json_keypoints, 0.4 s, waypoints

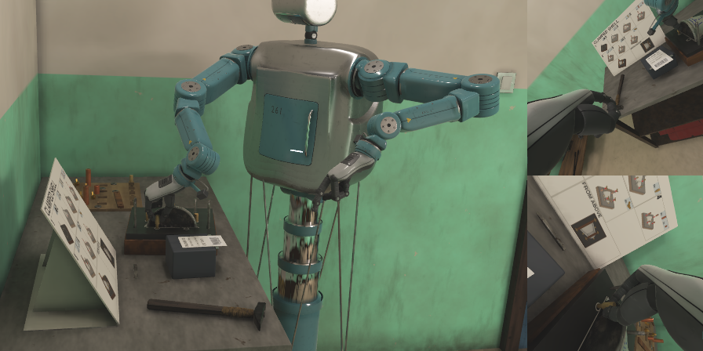R 520 -125 933, -23 -32 -92, 75 -67 4, 0, tips 16 36 125, 16 57 125, 7 45 63. L 380 359 1052, 0 0 -100, -95 30 0, 0, tips 33 -78 95, 29 -110 121, 5 -40 64. Base. Camera 1724 1169 1535, -76 -59 -26, -63 78 6
{"right": {"points": [548.0, -86.7, 1043.8, 512.9, -118.0, 933.0, 527.9, -131.4, 933.8], "thumb": [16.2, 36.2, 124.8], "index": [15.9, 57.3, 124.8], "middle": [6.9, 45.4, 62.7]}, "left": {"points": [379.5, 359.5, 1171.7, 370.1, 362.3, 1051.7, 389.1, 356.3, 1051.7], "thumb": [32.7, -78.1, 94.7], "index": [29.1, -110.2, 120.9], "middle": [5.2, -39.9, 64.3]}, "base": [0.0, 0.0, 0.000]}

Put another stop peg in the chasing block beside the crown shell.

{"right": {"points": [548.3, -88.1, 1039.8, 513.1, -119.6, 929.1, 528.0, -132.9, 929.9], "thumb": [16.0, 50.3, 120.3], "index": [17.8, 45.1, 120.3], "middle": [6.9, 45.4, 62.5]}, "left": {"points": [379.3, 358.9, 1171.9, 369.9, 361.8, 1051.9, 389.0, 355.8, 1051.9], "thumb": [32.7, -78.1, 94.6], "index": [29.1, -110.0, 121.0], "middle": [5.2, -39.9, 64.2]}}
